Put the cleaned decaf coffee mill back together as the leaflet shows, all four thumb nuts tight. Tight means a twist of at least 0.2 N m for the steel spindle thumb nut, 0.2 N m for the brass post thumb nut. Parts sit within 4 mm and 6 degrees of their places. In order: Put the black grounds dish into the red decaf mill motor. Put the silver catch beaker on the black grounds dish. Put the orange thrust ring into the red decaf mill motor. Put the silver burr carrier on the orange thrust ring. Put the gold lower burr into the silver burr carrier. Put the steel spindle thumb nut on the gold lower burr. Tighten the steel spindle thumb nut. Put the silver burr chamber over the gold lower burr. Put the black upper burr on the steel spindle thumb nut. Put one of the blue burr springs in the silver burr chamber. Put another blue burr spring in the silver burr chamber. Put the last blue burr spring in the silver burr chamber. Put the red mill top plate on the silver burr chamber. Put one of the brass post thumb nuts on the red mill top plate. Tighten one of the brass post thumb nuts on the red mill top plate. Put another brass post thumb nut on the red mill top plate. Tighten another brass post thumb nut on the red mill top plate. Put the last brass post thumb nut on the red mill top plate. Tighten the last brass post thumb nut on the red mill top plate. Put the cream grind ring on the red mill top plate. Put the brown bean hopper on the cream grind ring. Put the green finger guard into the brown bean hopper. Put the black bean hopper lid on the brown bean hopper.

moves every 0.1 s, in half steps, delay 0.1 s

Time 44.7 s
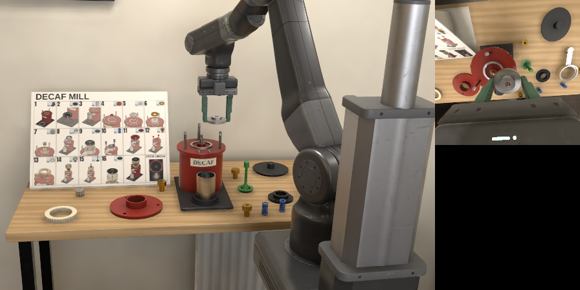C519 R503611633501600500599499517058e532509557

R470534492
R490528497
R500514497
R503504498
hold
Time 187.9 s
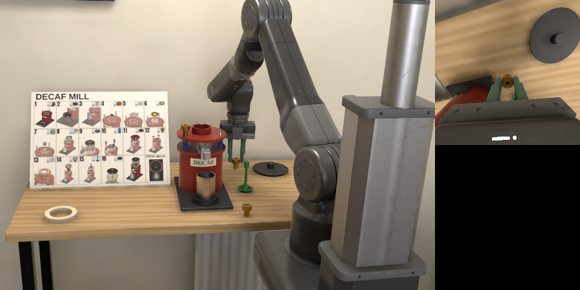C519 R520648655500600500600500500026e532530586

R492396496500484500500
R480398492500466500500
R470400489500448500500
R463410487499436498500
R461420486500432500500
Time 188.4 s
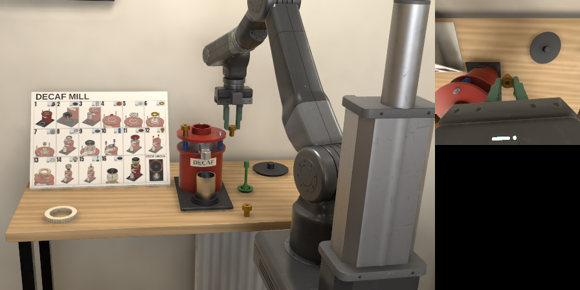C519 R515620653500600500595500530026e535519574

R458438486500430500500
R459452485500430500500
R461468486500430500500
R461476486498430501500
R459480488500430500500
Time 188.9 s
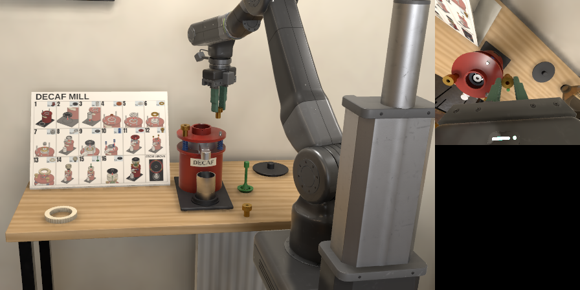C519 R504607650500600500556500583026e532515568

R461480486500432500500
R461480486500432500500
R462486485500434500500
R469506488500446500500
R480524492501462502500
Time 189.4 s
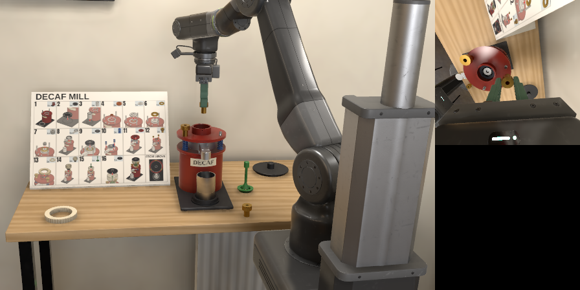C519 R493603646501600500497500600026e528516565

R489530495501478502500
R498524497500492500500
R502512499
R503502498
R503498498
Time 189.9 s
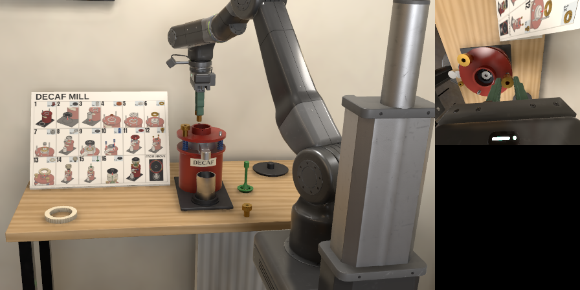C519 R490609646500600500483500599026e525517567

hold
hold
R502502499
R502506499
R502506499
R503506498
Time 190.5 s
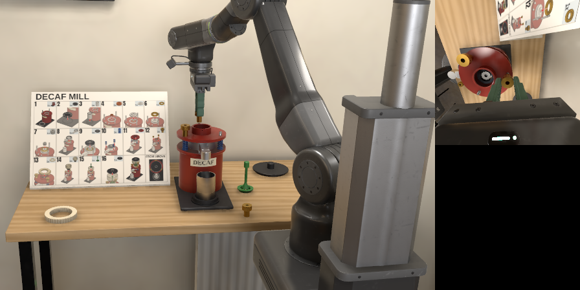C519 R490610646500600500483500599026e525517567

R503508498
R502508499
R502508499
R502506496
R502506496
